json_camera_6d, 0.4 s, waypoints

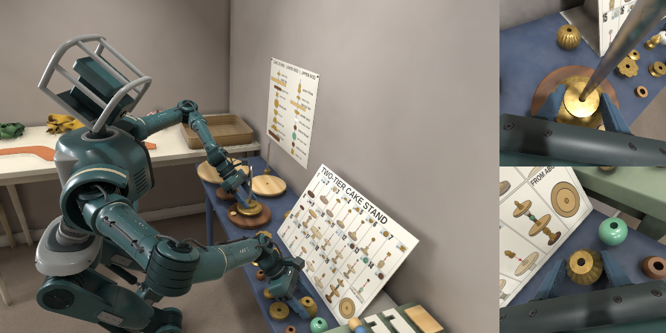R 155 375 863, 63 77 12, -35 42 -84, 57. L -1 134 1208, 59 80 3, -46 37 -81, 55. Base. Camera 735, 4 -89 -45
{"right": {"position": [0.155, 0.375, 0.863], "rotation": [0.694, -0.488, -0.529, -0.349, 0.416, -0.840], "gripper": 0.057}, "left": {"position": [-0.001, 0.134, 1.208], "rotation": [0.660, -0.464, -0.592, -0.461, 0.372, -0.805], "gripper": 0.055}, "base": [0.000, 0.000, 0.000]}

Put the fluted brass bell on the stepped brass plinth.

{"right": {"position": [0.155, 0.375, 0.863], "rotation": [0.695, -0.488, -0.528, -0.347, 0.416, -0.841], "gripper": 0.044}, "left": {"position": [-0.002, 0.148, 1.216], "rotation": [0.661, -0.461, -0.591, -0.461, 0.372, -0.806], "gripper": 0.042}, "base": [0.000, 0.000, 0.000]}
